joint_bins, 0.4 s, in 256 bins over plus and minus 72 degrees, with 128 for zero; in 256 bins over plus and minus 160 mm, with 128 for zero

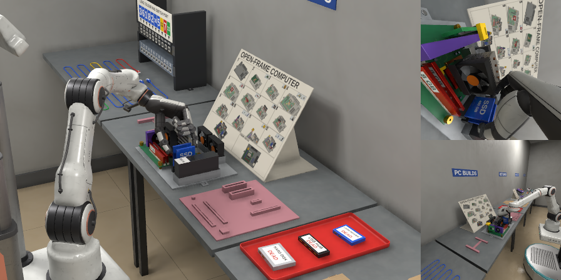R joints -47 26 83 -84 99 22, 580 265 902, -7 -67 -74, 99 -10 0, 52, tips 21 16 176, 21 116 178, 9 62 105, -14 57 94, -31 55 84. Torso joints 324. Base. Camera -474 -1521 1888, 50 76 -42, 84 -55 0

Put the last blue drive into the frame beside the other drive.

128 124 121 125 137 116 96 128 128 128 128 128 128 128 128 128 128 128 128 128 128 128 128 128 128 128
